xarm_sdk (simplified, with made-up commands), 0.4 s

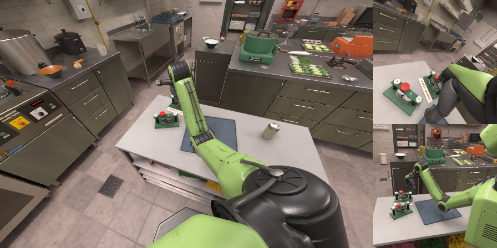R 624 -240 228, 2 0 -100, 96 -28 2, 48, tips 15 6 121, 14 95 125, 6 43 75, -10 40 66. Head -28 49. Camera 119 -38 633, 58 -31 -75, -48 -88 0
arm.set_servo_cartesian([624.4, -239.9, 227.6, 179.1, -0.1, 73.9])
arm.set_gripper_position(423)
arm.move_thumb(14.9, 6.2, 121.4)
arm.move_index(14.2, 94.6, 124.5)
arm.move_middle(6.2, 43.4, 74.6)
arm.move_ring(-9.8, 40.5, 66.1)
head.move(-28.4, 48.5)

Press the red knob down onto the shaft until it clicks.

arm.set_servo_cartesian([609.4, -255.1, 234.1, 179.8, 0.2, 70.4])
arm.set_gripper_position(551)
arm.move_thumb(15.2, -6.2, 124.6)
arm.move_index(14.8, 98.3, 125.4)
arm.move_middle(6.2, 43.9, 74.7)
arm.move_ring(-9.8, 40.6, 66.1)
